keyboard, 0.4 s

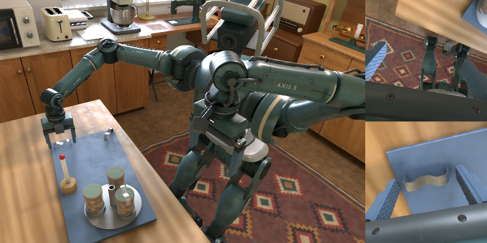R -437 783 894, 0 100 -1, 89 0 46, 83. L 99 433 480, 0 100 0, -68 0 73, 110. Base. Camera 818, 4 58 81, 100 -7 0

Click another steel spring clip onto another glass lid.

R> f4
